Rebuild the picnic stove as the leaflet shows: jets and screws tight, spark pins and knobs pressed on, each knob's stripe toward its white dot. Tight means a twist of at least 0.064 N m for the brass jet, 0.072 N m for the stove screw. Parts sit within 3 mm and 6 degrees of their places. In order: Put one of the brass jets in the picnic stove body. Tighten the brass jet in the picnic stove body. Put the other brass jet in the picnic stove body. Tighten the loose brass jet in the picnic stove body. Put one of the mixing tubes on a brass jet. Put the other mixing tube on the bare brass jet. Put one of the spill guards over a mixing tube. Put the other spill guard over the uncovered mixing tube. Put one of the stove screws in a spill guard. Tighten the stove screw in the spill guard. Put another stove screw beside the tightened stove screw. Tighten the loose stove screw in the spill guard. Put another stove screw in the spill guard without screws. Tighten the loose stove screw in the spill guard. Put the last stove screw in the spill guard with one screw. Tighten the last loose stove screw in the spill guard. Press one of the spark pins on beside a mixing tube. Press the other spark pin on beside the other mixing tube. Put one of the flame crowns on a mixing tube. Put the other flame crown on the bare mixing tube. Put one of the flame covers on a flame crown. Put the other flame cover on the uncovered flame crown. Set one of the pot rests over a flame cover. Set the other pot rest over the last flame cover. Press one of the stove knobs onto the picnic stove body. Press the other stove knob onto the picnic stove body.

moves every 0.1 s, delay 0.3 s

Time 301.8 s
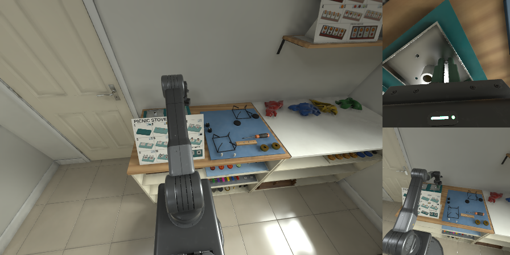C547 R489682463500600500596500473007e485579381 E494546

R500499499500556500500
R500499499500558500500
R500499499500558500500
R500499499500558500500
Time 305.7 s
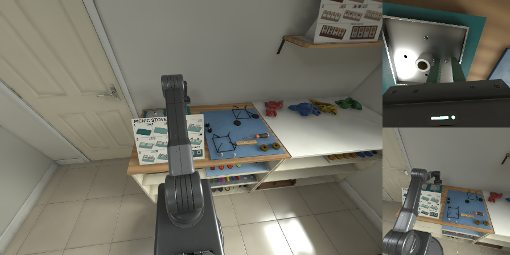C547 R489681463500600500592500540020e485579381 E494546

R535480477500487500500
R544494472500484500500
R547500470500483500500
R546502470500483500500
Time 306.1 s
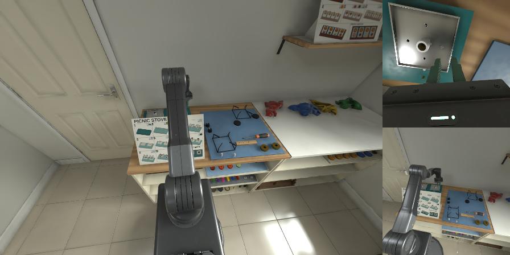C547 R494669460500600500589500545020e488569377 E494546

R546503470500483500500
R546503470500483500500
R547502469500483500500
R546502469500483499500
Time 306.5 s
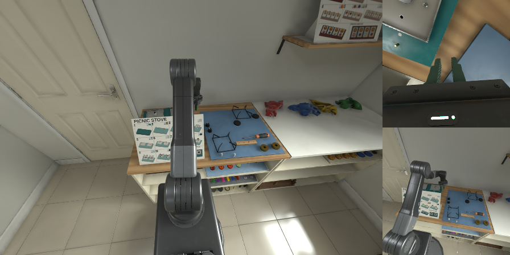C547 R513668449500600500576500565020e498559371 E494546

R546502470500483499500
R546502470499483500500
R546503470499483500500
R546503470500483499500
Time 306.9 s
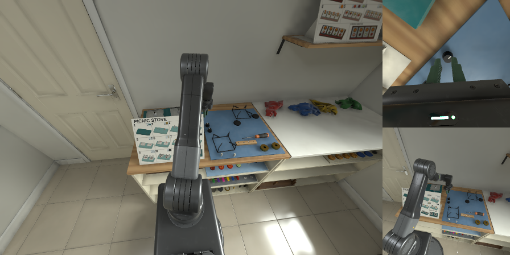C547 R535670434500600501554500584020e509554367 E494546

R546502470500483499500
R546502469500483500500
R545502470500483500500
R545502470500483499500
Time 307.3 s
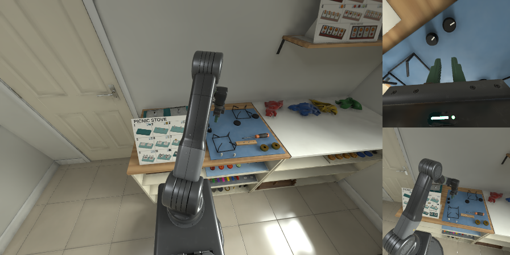C547 R552671424500600500534500594020e520551362 E494546

R545502470500483499500
R546503470500483500500
R546503469500483500500
R546502470500483499500
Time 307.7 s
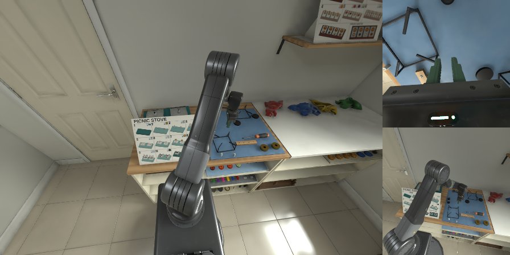C547 R575673410500600500506500600020e532550357 E494546

R545502470500483499500
R542507472499484499500
R538515475499486499500
R527520482500490500500
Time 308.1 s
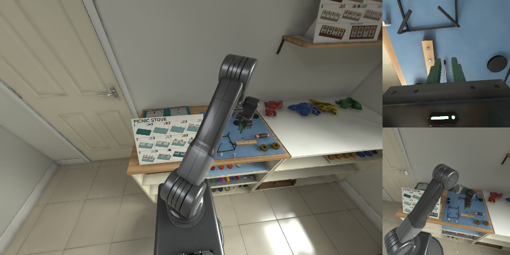C547 R595674397500600501481499598020e544551352 E494546

R513520490500495500500
R503514496
R500506499
hold
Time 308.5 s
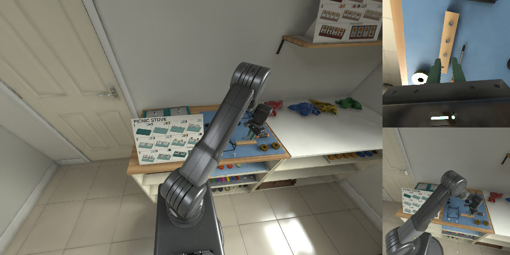C547 R608680389499600500465500594020e554556350 E494546

hold
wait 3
R498498499
hold
hold
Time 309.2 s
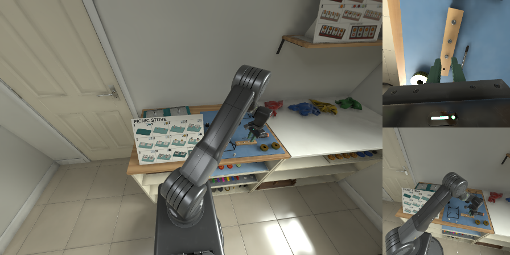C547 R609684388500600500463500593020e556559351 E494546

hold
R499502499500497500500
R499504499501494500500
R499507499501491499500
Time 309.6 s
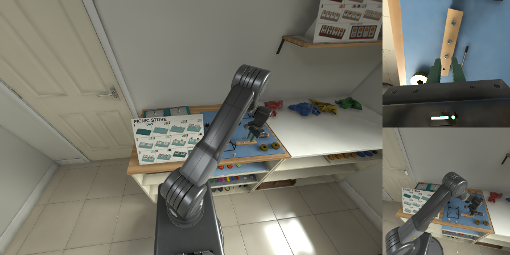C547 R609684388500600500463500593020e556559351 E494546

R499509499500489499500
R499511499500491500500
R499511500500495500500
R499507499500498500500
